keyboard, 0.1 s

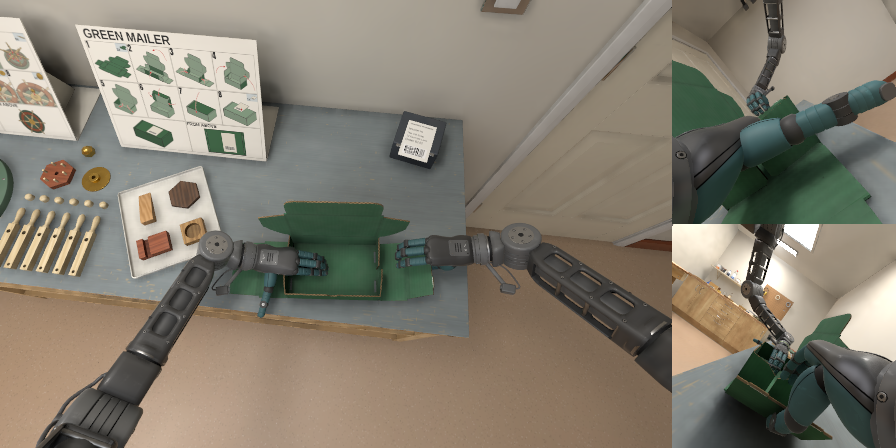R 173 736 187, -55 83 1, -83 -55 2, 53, tips 15 12 125, 21 80 125, 4 80 125, -13 81 122. L -82 812 185, 47 88 1, -88 47 7, 89, tips 122 -3 32, 17 -106 124, 5 -108 125, -12 -102 121. Base. Head 0 69. Camera 1617, 0 93 36, 100 0 0

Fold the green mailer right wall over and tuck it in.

R> a13 r12 l1 x2 L> x15
